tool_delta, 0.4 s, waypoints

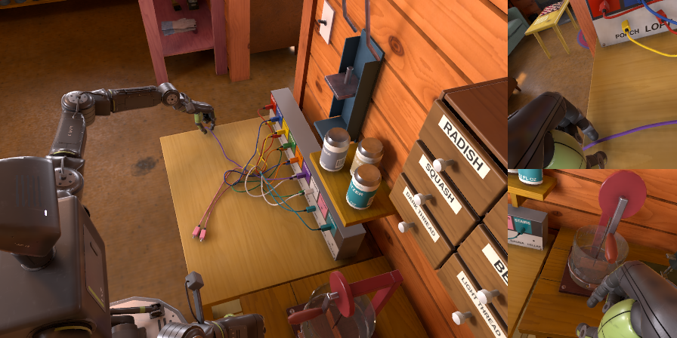R -11 870 277, -2 93 37, 100 0 5, 12, tips 15 28 125, 15 65 125, 6 44 74, -10 41 66, -22 39 59. L -162 1108 1076, 17 97 -20, -76 0 -65, 6, tips 15 -31 124, 15 -62 125, 6 -44 75, -10 -40 67, -21 -39 60. Base. Camera 1125, 1 78 62, 100 -1 0

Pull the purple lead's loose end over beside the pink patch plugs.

R500500500500500500501t500499500i499501500m500500500r500500500l500500500 L500497502500500500494t500495500i501506500m500500500r500500500l500500500
